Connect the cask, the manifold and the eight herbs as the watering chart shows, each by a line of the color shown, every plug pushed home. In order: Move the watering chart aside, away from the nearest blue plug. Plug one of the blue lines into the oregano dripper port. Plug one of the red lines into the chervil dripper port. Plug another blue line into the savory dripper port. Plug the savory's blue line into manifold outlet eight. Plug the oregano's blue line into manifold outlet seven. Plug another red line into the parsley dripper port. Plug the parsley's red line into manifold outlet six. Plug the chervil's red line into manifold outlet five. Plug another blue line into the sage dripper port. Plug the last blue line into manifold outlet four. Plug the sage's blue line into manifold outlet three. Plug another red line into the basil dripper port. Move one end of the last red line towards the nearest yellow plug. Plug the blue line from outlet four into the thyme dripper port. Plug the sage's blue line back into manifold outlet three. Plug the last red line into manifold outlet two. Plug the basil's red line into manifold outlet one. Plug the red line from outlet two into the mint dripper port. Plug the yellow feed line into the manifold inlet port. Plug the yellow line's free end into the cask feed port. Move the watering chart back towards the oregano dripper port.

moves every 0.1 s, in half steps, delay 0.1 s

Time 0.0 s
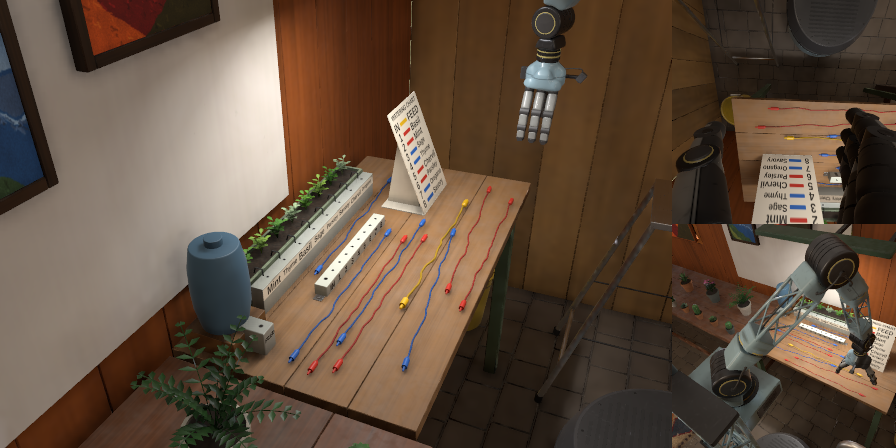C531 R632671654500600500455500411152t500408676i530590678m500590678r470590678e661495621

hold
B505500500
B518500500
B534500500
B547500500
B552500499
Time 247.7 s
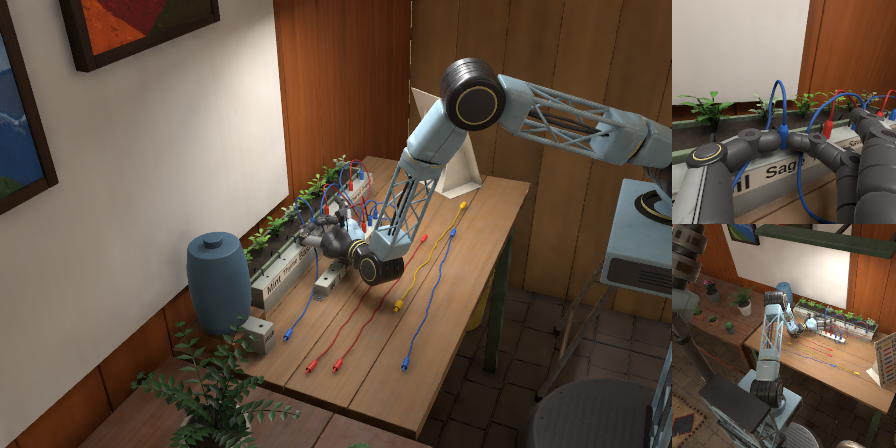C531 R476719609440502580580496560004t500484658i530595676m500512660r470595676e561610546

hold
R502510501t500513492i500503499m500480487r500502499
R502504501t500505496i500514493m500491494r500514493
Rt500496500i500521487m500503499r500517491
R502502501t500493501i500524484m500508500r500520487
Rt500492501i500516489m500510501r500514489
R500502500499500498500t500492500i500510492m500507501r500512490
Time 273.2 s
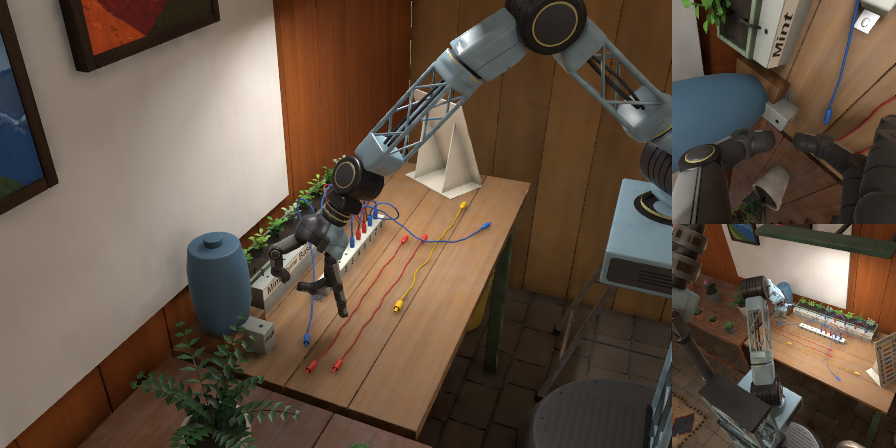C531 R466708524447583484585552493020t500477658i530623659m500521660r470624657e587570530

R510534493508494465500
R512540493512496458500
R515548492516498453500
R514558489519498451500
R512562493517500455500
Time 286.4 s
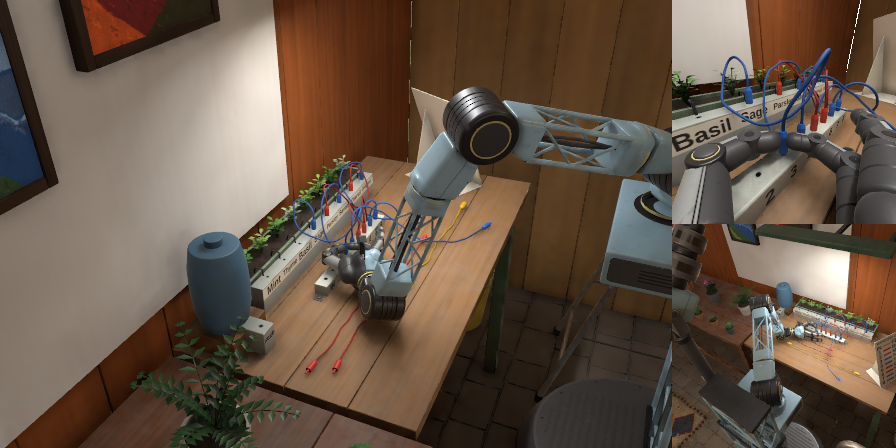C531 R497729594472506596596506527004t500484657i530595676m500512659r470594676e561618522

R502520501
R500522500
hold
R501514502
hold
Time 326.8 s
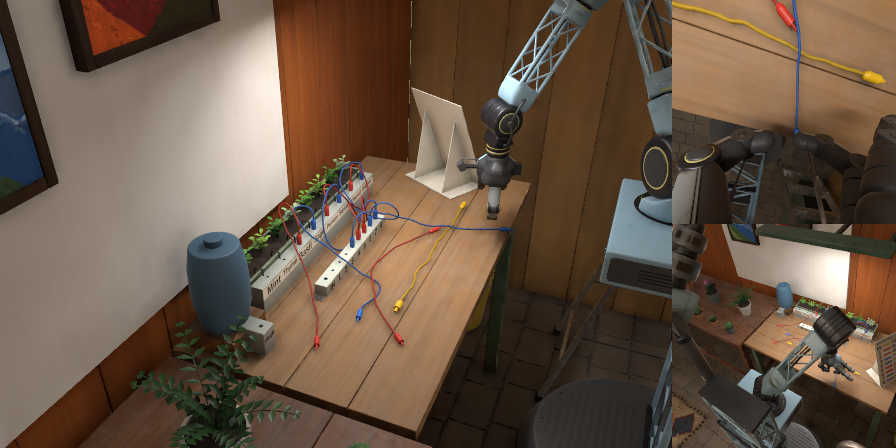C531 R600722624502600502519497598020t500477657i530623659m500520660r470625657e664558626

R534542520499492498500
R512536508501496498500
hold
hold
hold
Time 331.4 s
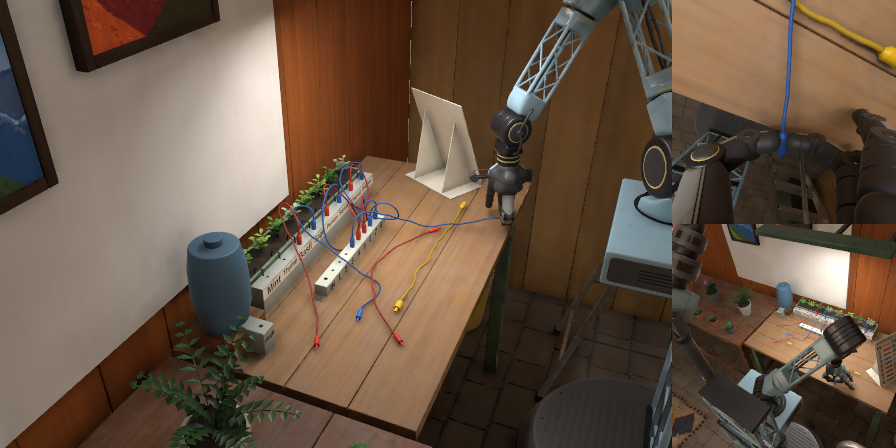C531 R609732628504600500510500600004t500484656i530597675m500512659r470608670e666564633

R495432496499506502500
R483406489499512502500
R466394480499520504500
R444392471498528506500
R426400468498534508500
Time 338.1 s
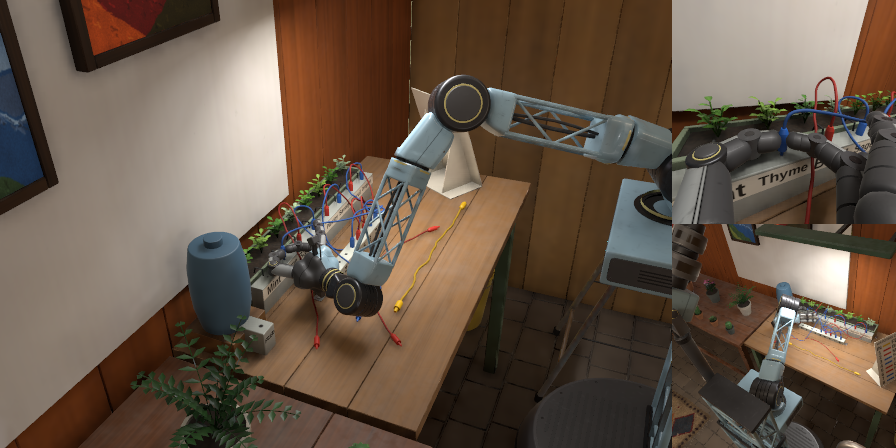C531 R458717574436503577577499564005t500484658i530612667m500513661r470613666e558621561

hold
Rt500504498i500500501m500492496r500502498
hold
Rt500505498i500497502m500490495r500499500
R500504500t500506497i500502498m500490494r500496503
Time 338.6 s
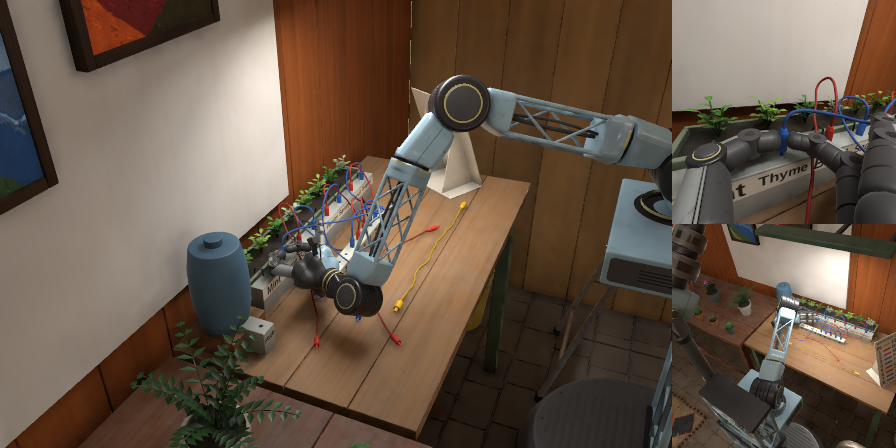C531 R458717574436503577577499564005t500484658i530615666m500512661r470618663e558621561

R500508500i500502498m500489494r500494504
R502514501t500507496i500498501m500488493r500493505
R502516501i500495503m500487493
R499518502t500508496i500494504r500496503
R499520502i500495503m500486492r500497502
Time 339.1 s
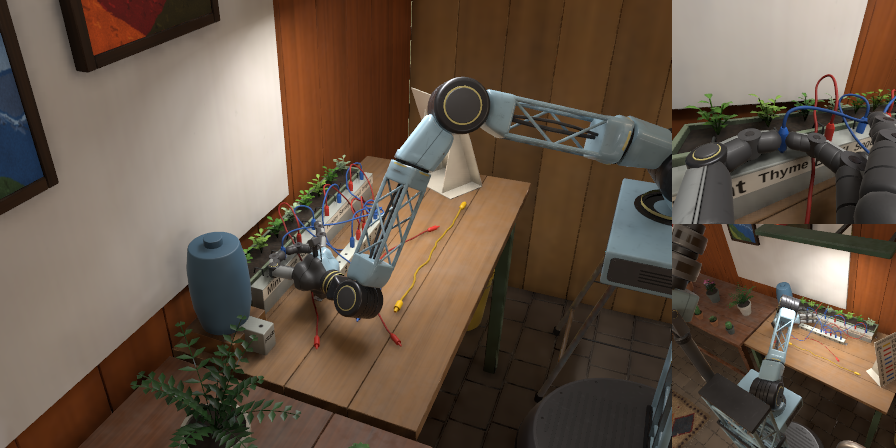C531 R458718573436503577577499564004t500484658i530611667m500512660r470610668e557623561

Rt500509495i500496503r500497502
Ri500496502m500485491r500497502
hold
Rt500510494i500497502m500483490r500497501
hold
Rt500511494i500497502m500482489r500497501
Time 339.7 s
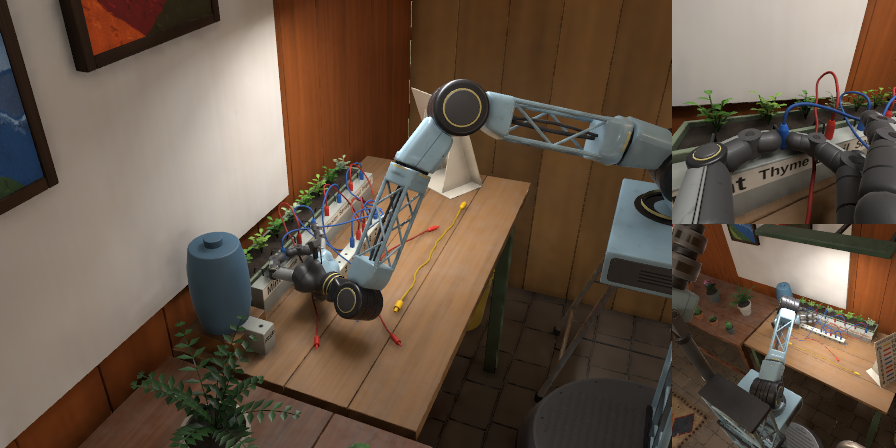C531 R458719573436503577577499564004t500485658i530605671m500512660r470605671e557624561

Ri500496502m500481489r500497502
hold
Rt500512493i500497502m500480488r500497502
R499508502t500509494i500502499m500484490r500502499
R499504502t500502497i500512492m500495495r500513492
R500502500t500494500i500516489m500506499r500521485
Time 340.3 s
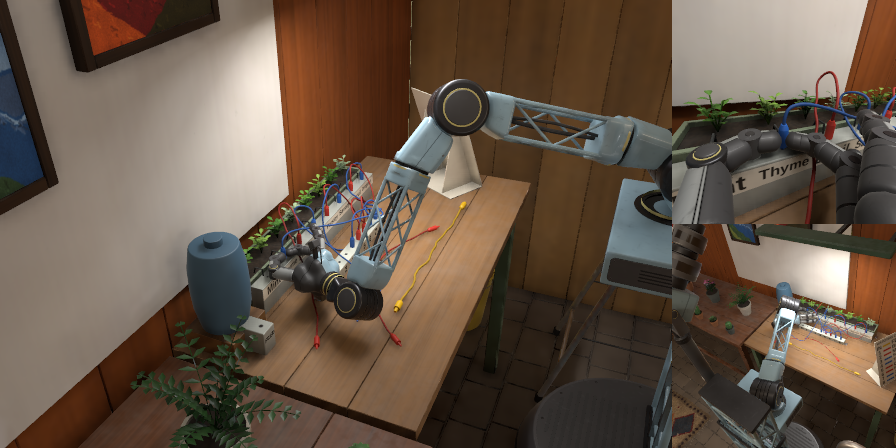C531 R458719573436503577577499564004t500485658i530603672m500512660r470603673e557624561

Rt500492501i500518487m500509500r500517488
Rt500492502i500516488m500509501r500512491
R501498502t500496501i500511491
R501494504495500496500t500499500i500505496m500502500
R498490506488500492500i500499500m500499500
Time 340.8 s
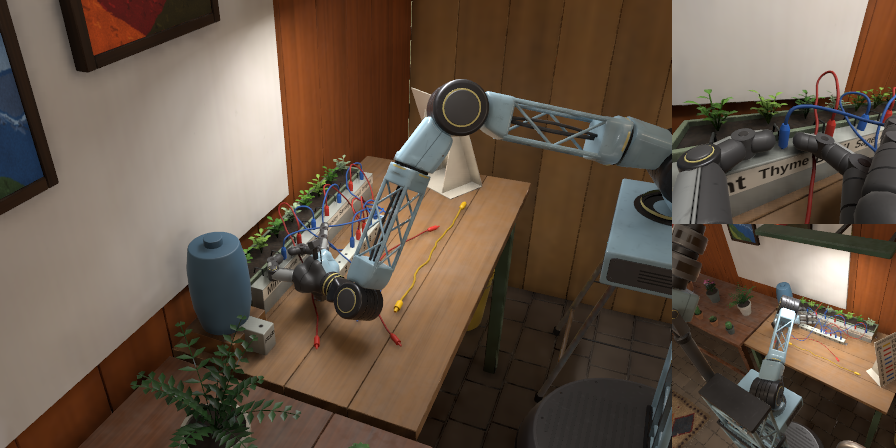C531 R458719574436503577577499564021t500477658i530626656m500521660r470624657e557623561

R498484508483500489500m500499500
R498484506481500486500i500499500
R498488506486500490500i500504496
Ri500505496
hold
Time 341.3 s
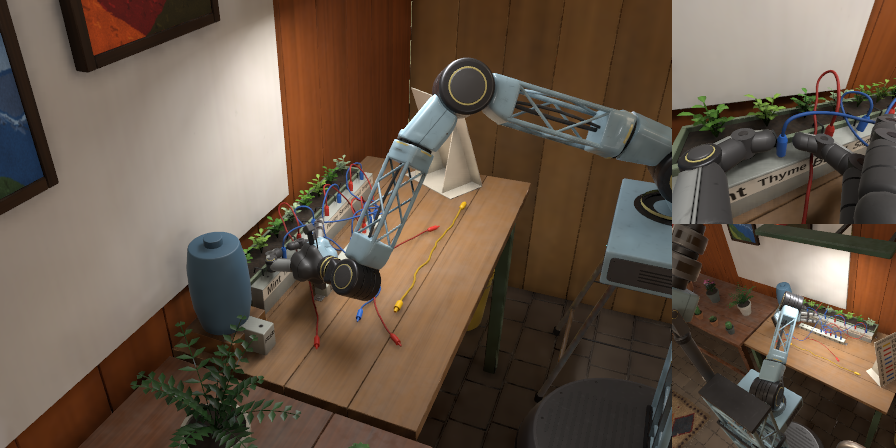C531 R458717575437518575577500564020t500477658i530621660m500521660r470625657e560615567

hold
Ri500501499
Rt500501500m500499500
R500500500t500505500m500495500
hold
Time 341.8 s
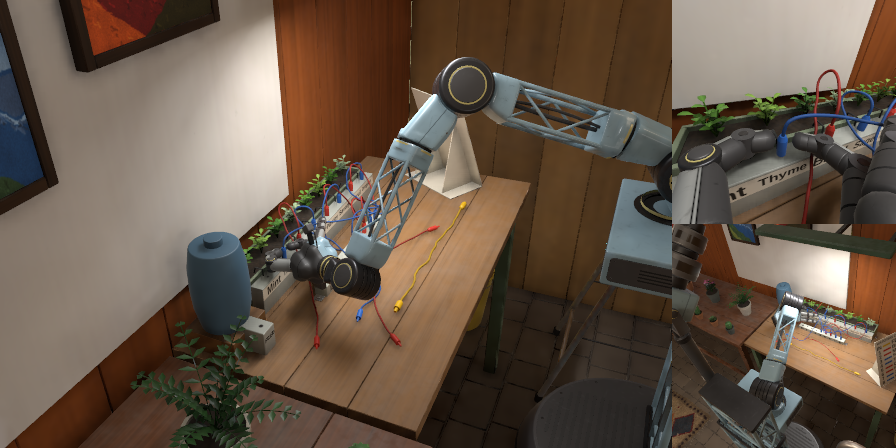C531 R458717575437518575577500564019t500478658i530625657m500520660r470625657e561615567

Rt500505500m500495500
Rt500499500m500495500
Rm500495500
Rt500502498i500499501m500496498
Rt500509496i500496504m500489493r500497503
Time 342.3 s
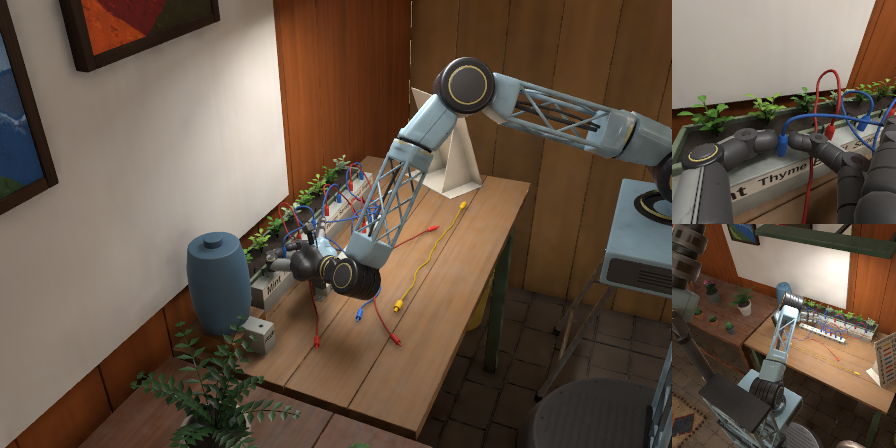C531 R458717575437518575577500564010t500480658i530625657m500514661r470625657e561615567

Rt500514493i500493506m500481488r500493506
Rt500515492i500491507m500479487r500491508
Ri500490507r500492506
Ri500493505r500492506
Rr500494505
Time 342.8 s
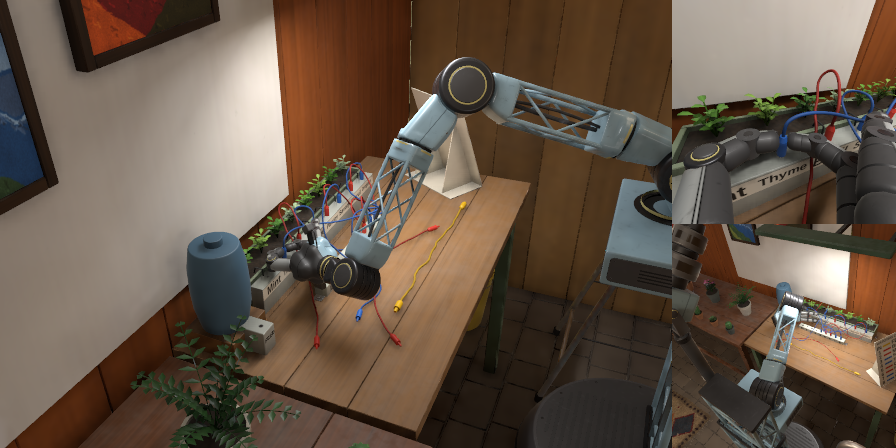C531 R457717575437518575577500564006t500483657i530609669m500512659r470613667e561615567

Ri500501499m500479487
hold
Ri500502498r500498501
Rr500496502
R500504500r500495503
R500510500r500495503
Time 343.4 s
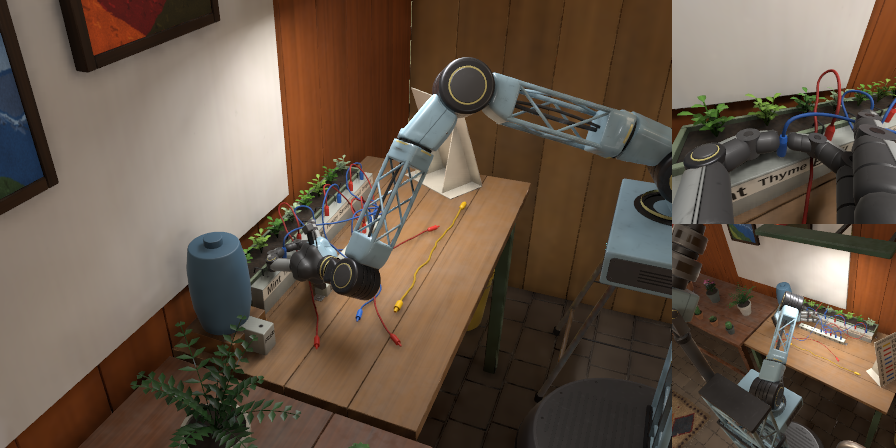C531 R457717575437518575577500564006t500483657i530603674m500512659r470607671e561615567

R502514501r500495503
R502518501
R502522501
R500526500
R499522502501500498500
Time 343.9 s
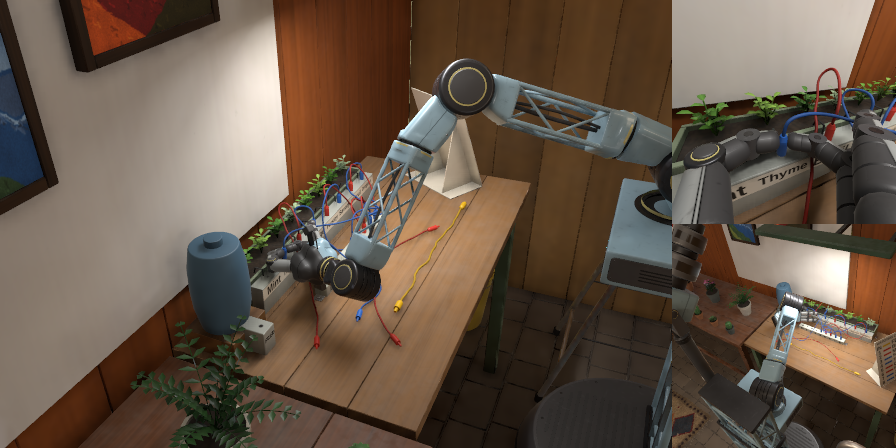C531 R458718575437518575577501564006t500483657i530602674m500512659r470601674e560616567

R502518501
hold
hold
hold
R501510502t500512494m500481489r500502499
R501502502t500506497i500514491m500490494r500510493
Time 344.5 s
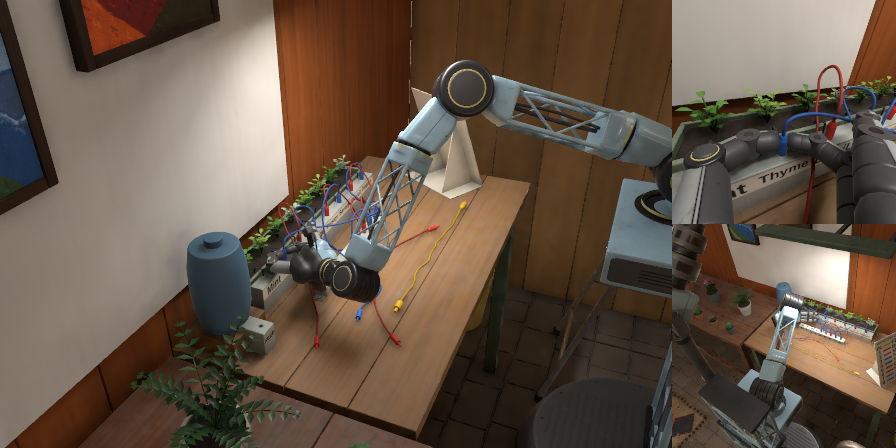C531 R457718575437519576577500564006t500483657i530602674m500512659r470600674e560616567

R501500502t500498500i500521485m500503499r500514491
R504498499t500494501i500517487m500508501r500520486
R517490484t500494501i500510492m500508501r500515489
R528480469498498499500i500505496r500510492
R536472456487486496500i500505496
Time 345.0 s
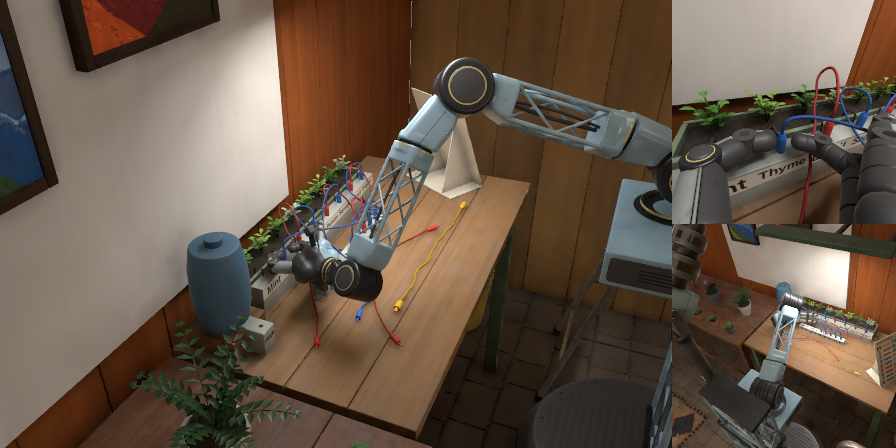C531 R460717573437519575577500564018t500478658i530617664m500520660r470622660e561615566

R538468457475472493500t500499500i500505496m500501500
R537470465465462490500t500501500i500505495r500502498
R532474468464458487500t500501500
R527476472463454485500i500504496m500499500e575416593
R524476474463454483500i500503497r500503497e580426597
